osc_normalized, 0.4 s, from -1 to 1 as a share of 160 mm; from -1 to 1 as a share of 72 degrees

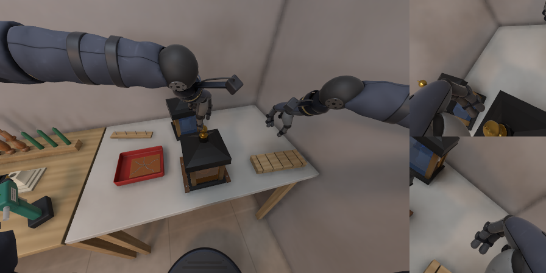R 523 -264 244, 0 0 -100, 97 26 0, 40, tips 15 19 124, 24 74 125, 6 74 125, -10 41 66, -21 39 60. L 489 5 307, 0 0 -100, -97 26 0, 41, tips 15 -19 124, 24 -74 126, 6 -75 126, -10 -41 64, -21 -39 59. Base. Head 0 45. Camera 132 0 590, 71 0 -70, 0 -100 0

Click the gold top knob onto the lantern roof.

[0.000, 0.000, 0.000, 0.000, 0.000, 0.000, 0.16, 0.000, 0.000, 0.000, 0.000, 0.000, 0.000, 0.000, 0.000, 0.000, 0.000, 0.000, 0.000, 0.000, 0.000, 0.000, 0.006, 0.322, 0.028, 0.000, 0.000, 0.000, 0.16, 0.000, 0.000, 0.000, 0.000, 0.000, 0.000, 0.000, 0.000, 0.000, 0.000, 0.000, 0.006, 0.000, 0.000, 0.000, 0.000, 0.000, 0.000, 0.000, 0.000]
